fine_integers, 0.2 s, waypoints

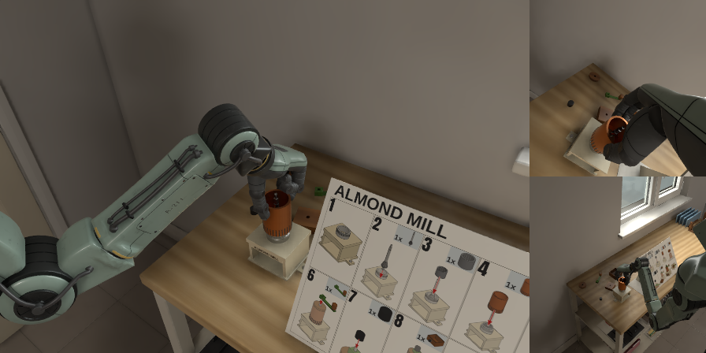R 574 -265 162, 1 0 -100, 99 -13 1, 50, tips 20 21 149, 31 89 150, 8 90 150, -13 51 67. Camera 24 -589 727, 66 42 -62, 49 -87 -6
57356,-26498,16174,23538,20725,126,4959,1961,2078,14865,3123,8858,14994,833,9036,14950,-1345,5142,6712

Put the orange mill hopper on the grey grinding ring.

57242,-26584,16062,23535,20720,124,3469,2123,4351,14443,2983,7705,14794,807,7869,14657,-1340,5059,6764
